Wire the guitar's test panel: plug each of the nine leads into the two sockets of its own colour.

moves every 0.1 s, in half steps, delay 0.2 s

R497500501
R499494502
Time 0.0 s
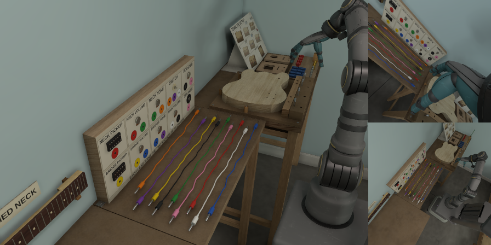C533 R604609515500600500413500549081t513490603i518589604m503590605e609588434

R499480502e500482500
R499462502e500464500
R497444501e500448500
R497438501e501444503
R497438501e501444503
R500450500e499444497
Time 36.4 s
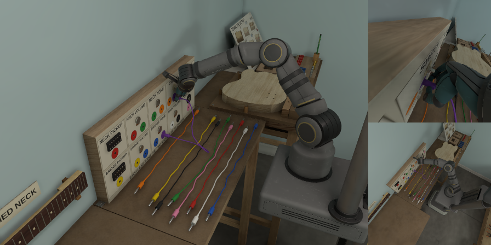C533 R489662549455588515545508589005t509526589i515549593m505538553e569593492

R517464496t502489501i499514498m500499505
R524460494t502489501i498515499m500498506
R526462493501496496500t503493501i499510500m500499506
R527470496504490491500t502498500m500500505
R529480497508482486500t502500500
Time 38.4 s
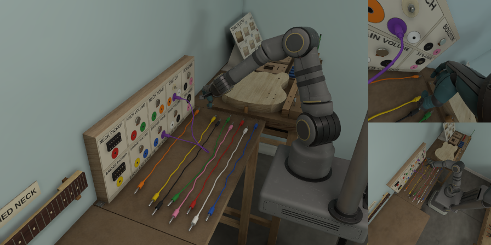C533 R521670553494597524473475593024t513514590i513565592m505536562e585581485

R530532512512462470500
R529530514510464470500
R527530513510464470500
R525528512511464468500
R524526510511462468500
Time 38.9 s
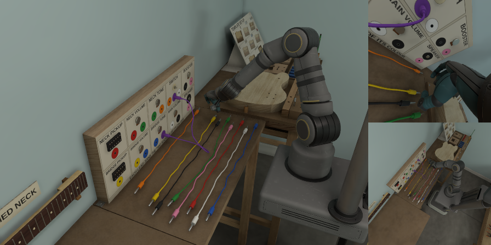C533 R527677555507594532444477580024t513514590i513565592m505536562e586583488

R520526508511462468500
R519528507511462468500
R515528506508464469500
R511528504508466469500
R506528502509470473500
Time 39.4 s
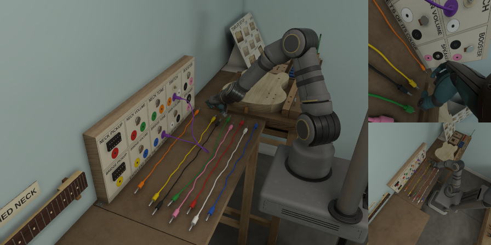C533 R533683558519588544420488558024t513514590i513565592m505536562e586584491

R502526501506474479500
R502526501504482484500
R500524500502488490500
R500518500502494494500
hold
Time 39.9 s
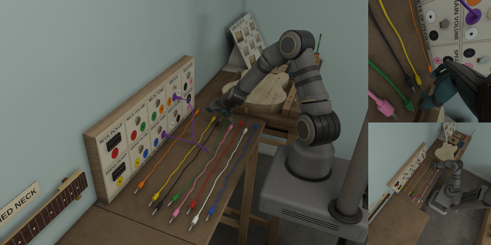C533 R534688558524583551410499544024t513514590i513565592m505536562e585587494

hold
hold
hold
R499514502t501504500i501495500e505510515
R499530502500498500500
R499546502i500495500
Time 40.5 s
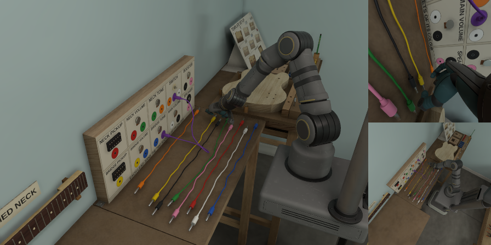C533 R534690558524582552410500543023t513514590i514564592m505536562e585588495

R499554502t500502500i500495500
R500550500t500502500i500495500
R500540500i501495500
R500524500t500503500i500495500
Rt501504500i501495500
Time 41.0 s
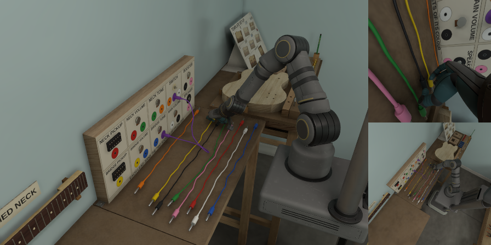C533 R534699559524582552409500542015t514519590i514556592m505536562e584594502

Rt501504500i501495500
Rt501504500i501495500
Rt500504500i500495500
Rt500504500i500495500
Rt500504500i500495500
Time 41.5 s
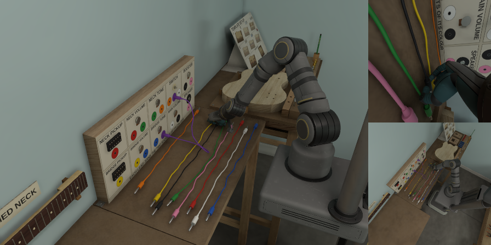C533 R534700559524582552409500542006t515524590i515549592m505536562e584595503

Rt500505498i501494497m500500499
Rt501512494i503488492m500500497
Rt502518490i504483487
Ri504483488m500500497
Rm500500497
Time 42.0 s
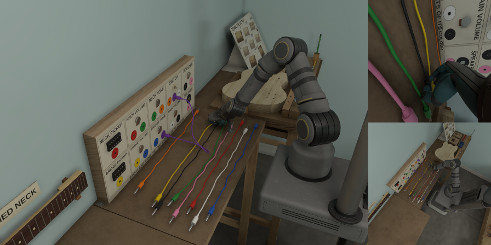C533 R534700559524582552409500542004t515526590i515547592m505536560e584595503

hold
Rm500500497
hold
hold
Ri504483488m500500498
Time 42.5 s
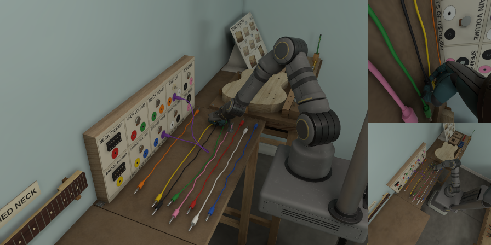C533 R534700558524582552409500542003t515527590i515547592m505536556e584595503

hold
R500484500501498498500
R500462500m500501498
R498446499499490497500
R496444499498480495500
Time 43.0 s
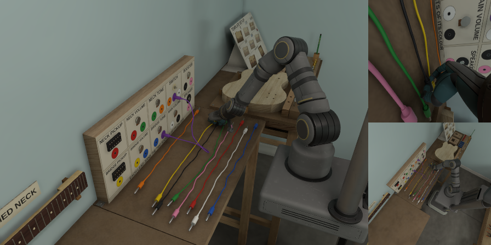C533 R534698559524582552409500541003t515527590i515547592m505537554e584593501

R494452498497468492500
R491460496497458490500
R487470495497454490500
R483478495497450490500
R479484494496450490500
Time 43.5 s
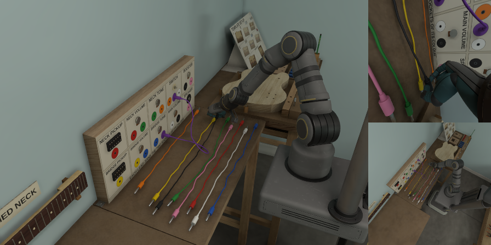C533 R532689558517582555403504524003t515527590i515547592m505537553e588588496

R473486493496450490500
R469486492495450491500
R466482493495450491500
R464478494495450491500
R460474493496448494500
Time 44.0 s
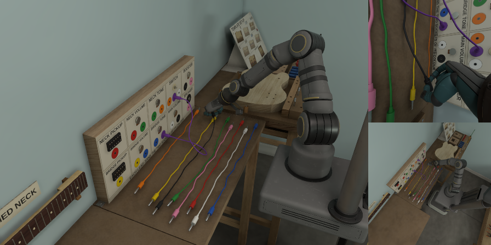C533 R526686556502583556402512485003t515527590i515547592m505537553e597590501

R459472490496448494500e514526525
R460474488496448494500e506526524
R462484483498450495500e499528523
R466498478498450495500
R472514474500450494500
